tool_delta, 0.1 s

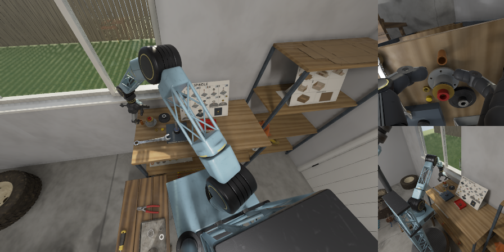R -391 772 660, 2 100 -1, 12 1 99, 47, tips 0 -36 158, 30 124 157, 0 34 160, -30 123 158. Camera 854, 0 80 60, 100 0 0

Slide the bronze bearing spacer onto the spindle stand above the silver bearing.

R509503504499502500501t500500500i500500501m500500500r500502499
